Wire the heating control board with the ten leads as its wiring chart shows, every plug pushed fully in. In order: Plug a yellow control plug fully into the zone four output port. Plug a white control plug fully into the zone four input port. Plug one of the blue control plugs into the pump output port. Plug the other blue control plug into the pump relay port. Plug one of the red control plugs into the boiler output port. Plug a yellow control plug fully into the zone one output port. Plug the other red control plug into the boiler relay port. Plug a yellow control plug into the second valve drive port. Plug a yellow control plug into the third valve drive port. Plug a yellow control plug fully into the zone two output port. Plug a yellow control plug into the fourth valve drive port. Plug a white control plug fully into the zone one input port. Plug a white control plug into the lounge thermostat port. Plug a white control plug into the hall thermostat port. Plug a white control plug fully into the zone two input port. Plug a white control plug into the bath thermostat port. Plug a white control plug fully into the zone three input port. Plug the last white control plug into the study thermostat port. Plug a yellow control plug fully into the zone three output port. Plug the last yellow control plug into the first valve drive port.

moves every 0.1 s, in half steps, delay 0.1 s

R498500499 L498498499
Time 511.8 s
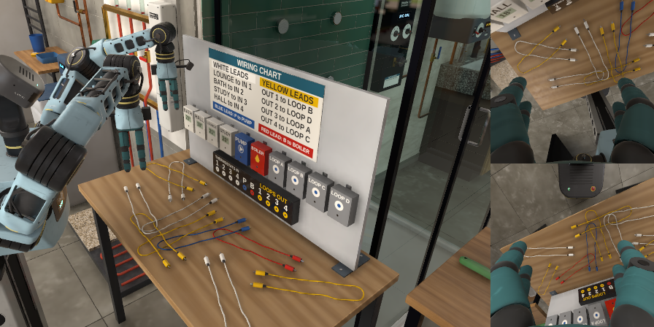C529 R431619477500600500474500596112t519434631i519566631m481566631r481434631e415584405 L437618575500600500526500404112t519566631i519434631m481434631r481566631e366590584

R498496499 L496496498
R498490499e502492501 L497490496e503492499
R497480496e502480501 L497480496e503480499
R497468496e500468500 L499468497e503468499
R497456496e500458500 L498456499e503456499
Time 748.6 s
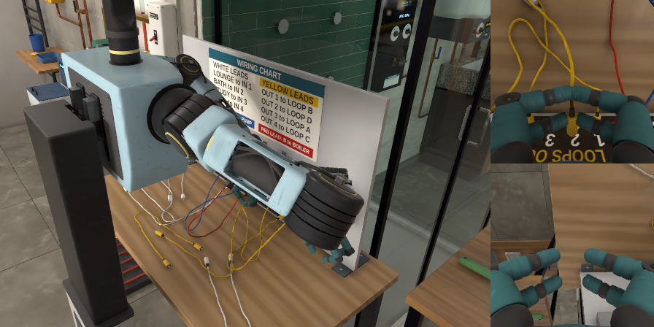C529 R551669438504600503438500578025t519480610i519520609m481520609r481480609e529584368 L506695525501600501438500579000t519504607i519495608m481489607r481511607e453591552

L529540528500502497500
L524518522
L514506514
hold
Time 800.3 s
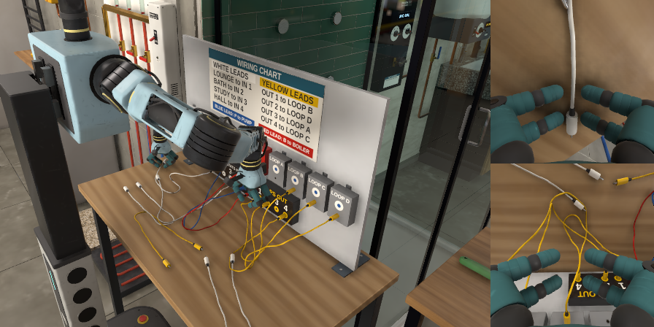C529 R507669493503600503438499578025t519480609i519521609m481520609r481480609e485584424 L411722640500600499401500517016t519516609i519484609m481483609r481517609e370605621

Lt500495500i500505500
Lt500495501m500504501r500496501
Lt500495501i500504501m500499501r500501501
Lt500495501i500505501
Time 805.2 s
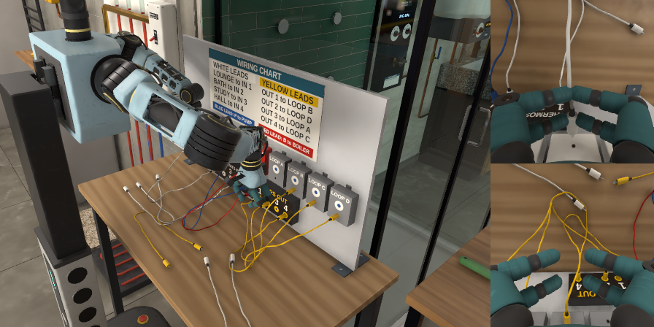C529 R508669493503600503438500578025t519480609i519521609m481520609r481480609e485584424 L456674594501600501439500579000t519505607i519494607m481489607r481511607e392585621

hold
hold
hold
L497498500
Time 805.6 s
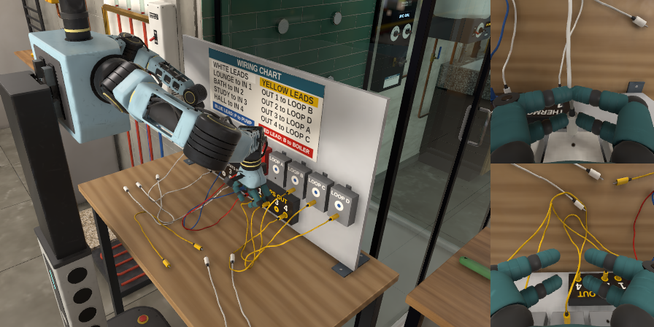C529 R507669493503600503438499578025t519480609i519521609m481520609r481480609e485584424 L457675595500600501439500579000t519505607i519494607m481489607r481511607e393585621

hold
hold
hold
L496498502
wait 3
L500498503501500498500
L502496504
L505496507501498498500
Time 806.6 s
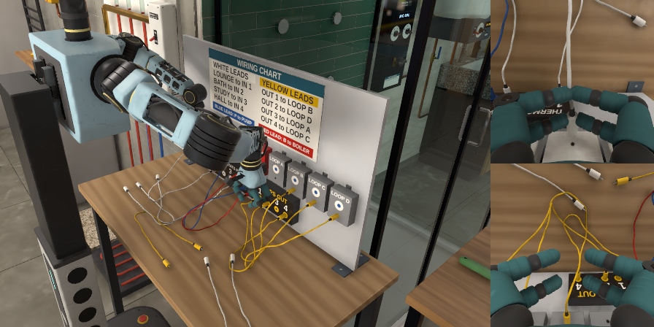C529 R507669493503600503438499578025t519480609i519521609m481520609r481480609e485584424 L457675596501600501439500579000t519505607i519494607m481489607r481511607e393585621

L507496508
L507498508
L508500509
L508500509
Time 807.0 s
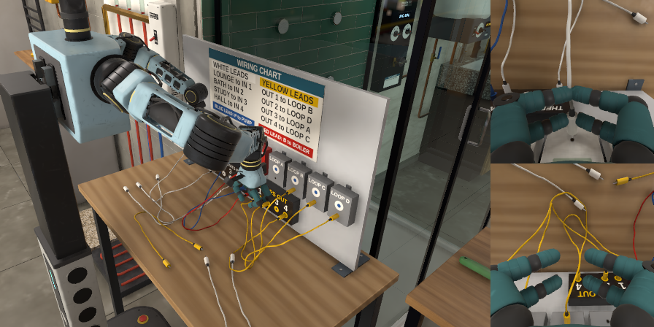C529 R507669493503600503438499578025t519480609i519521609m481520609r481480609e485584424 L459675597501600501439500579000t519505607i519494607m481489607r481511607e394585621

L508498509
L507498508
L508498509
L511500511
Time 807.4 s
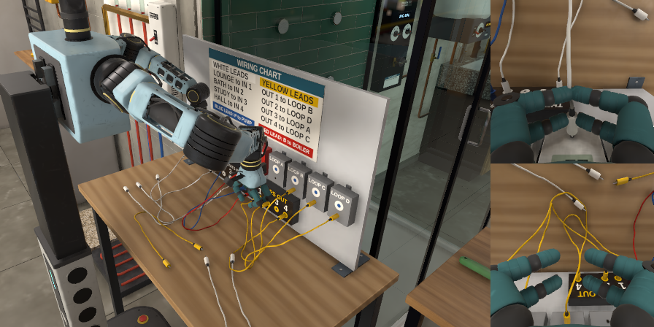C529 R507669493503600503438499578025t519480609i519521609m481520609r481480609e485584424 L460675598501600501439500579000t519505607i519494607m481489607r481511607e395586620

L513500513
L514500514
L516498515
R499500502
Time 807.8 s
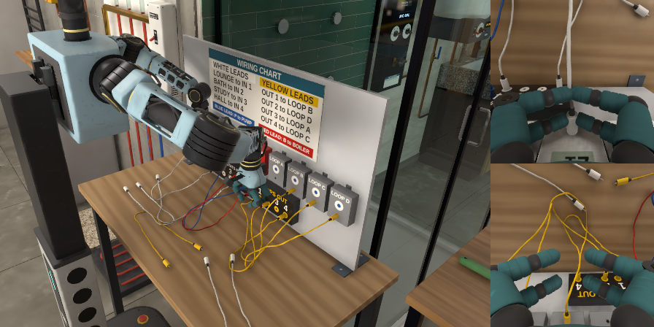C529 R507669493503600503438499578025t519480609i519521609m481520609r481480609e485584424 L462675599501600501439500579000t519505607i519494607m481489607r481511607e395586619

hold
L502500504
L494500501
L494500498
